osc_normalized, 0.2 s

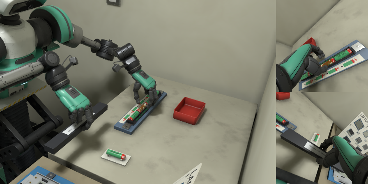R 444 -93 112, -1 0 -100, 100 1 -1, 30, tips 15 22 124, 23 67 126, 6 67 125, -10 43 55, -22 42 51. L 524 219 59, 0 1 -100, -100 -3 0, 33, tips 15 -23 124, 24 -71 126, 7 -71 125, -10 -40 66, -21 -39 60. Base. Camera 927 -680 651, -38 79 -48, 88 46 6

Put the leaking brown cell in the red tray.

[0.000, 0.000, 0.000, 0.000, 0.000, 0.000, 0.69, 0.000, 0.000, 0.000, 0.000, 0.000, 0.000, 0.000, 0.000, 0.000, 0.000, 0.000, 0.000, 0.000, 0.000, 0.000, -0.013, -0.017, -0.046, -0.007, 0.007, -0.007, 0.51, 0.000, -0.013, 0.003, 0.000, 0.019, 0.000, 0.000, 0.013, 0.003, 0.000, 0.000, 0.000, 0.000, 0.000, 0.000, 0.000, 0.000, 0.000]
